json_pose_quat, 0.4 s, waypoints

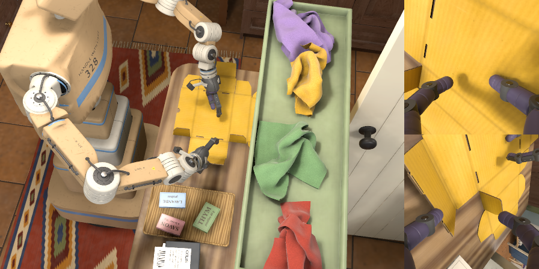R 514 -200 92, 30 63 -71, 29 65 70, 67, tips 0 -43 146, 0 41 146. L 503 11 31, 24 -43 -87, -42 76 -49, 43, tips 0 29 145, 0 -30 147. Base. Camera 581 -974 1646, -6 48 -88, 99 15 1
{"right": {"position": [0.514, -0.200, 0.092], "rotation": [0.086, 0.194, 0.905, 0.368], "gripper": 0.067, "thumb": [0.000, -0.043, 0.146], "index": [0.000, 0.041, 0.146]}, "left": {"position": [0.503, 0.011, 0.031], "rotation": [0.066, -0.241, 0.937, -0.244], "gripper": 0.043, "thumb": [0.000, 0.029, 0.145], "index": [0.000, -0.030, 0.147]}, "base": [0.000, 0.000, 0.000]}

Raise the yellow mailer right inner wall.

{"right": {"position": [0.511, -0.153, 0.095], "rotation": [0.066, 0.159, 0.909, 0.379], "gripper": 0.061, "thumb": [0.000, -0.037, 0.146], "index": [0.000, 0.041, 0.147]}, "left": {"position": [0.501, 0.011, 0.021], "rotation": [0.065, -0.242, 0.935, -0.252], "gripper": 0.059, "thumb": [0.000, 0.045, 0.148]}}
